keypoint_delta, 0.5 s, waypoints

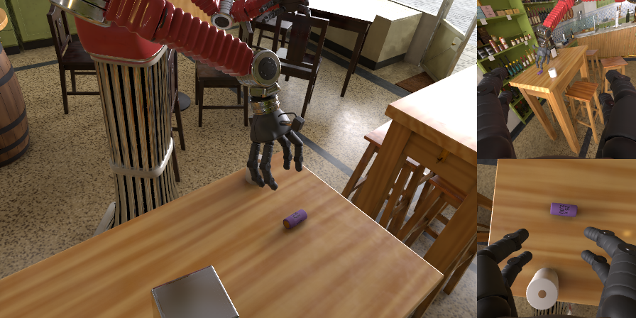R 143 534 598, 32 89 -31, -70 0 -72, 73, tips 18 -44 146, 18 45 146, -18 44 146, -18 -45 146. L 186 373 1202, -31 7 -95, -89 31 32, 126, tips 18 74 147, 18 -74 147, -18 -74 147, -18 74 147. Camera 1723, 6 64 77, 100 -9 0

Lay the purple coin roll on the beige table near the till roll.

R539520455504498484484499493t500500500i500500500m500500500r500500500 L500500500499500500499500500
